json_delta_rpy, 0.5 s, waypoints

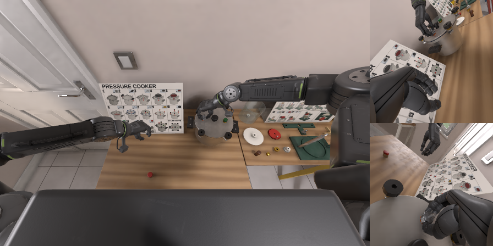R 483 -99 160, -1 -2 -100, 20 98 -2, 17, tips 12 26 104, 21 56 105, 5 55 104, -8 33 51, -18 34 45. L 376 187 153, 0 -1 -100, -71 71 0, 16, tips 13 -25 105, 20 -54 106, 6 -54 106, -8 -33 56, -18 -33 50. Base. Head 0 58. Camera 122 1 681, 53 0 -85, 0 -100 0

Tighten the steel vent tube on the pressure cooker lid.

{"right": {"position": {"x": -0.9, "y": 1.0, "z": 0.2}, "rotation": {"roll": 0.8, "pitch": -0.4, "yaw": -31.0}, "grip": 0.02, "thumb": {"thumb_x": 2.9, "thumb_y": 13.3, "thumb_z": -3.9}, "index": {"index_x": -1.6, "index_y": -8.2, "index_z": -2.1}, "middle": {"middle_x": -0.3, "middle_y": -4.8, "middle_z": -1.8}, "ring": {"ring_x": 0.0, "ring_y": 0.4, "ring_z": -2.5}, "little": {"little_x": -0.3, "little_y": 0.8, "little_z": -2.2}}, "left": {"position": {"x": 1.2, "y": 0.3, "z": -0.3}, "index": {"index_x": 0.0, "index_y": 0.1, "index_z": 0.0}, "middle": {"middle_x": 0.0, "middle_y": -0.8, "middle_z": -0.2}, "ring": {"ring_x": 0.0, "ring_y": 0.0, "ring_z": 0.1}, "little": {"little_x": 0.2, "little_y": 0.0, "little_z": 0.1}}}
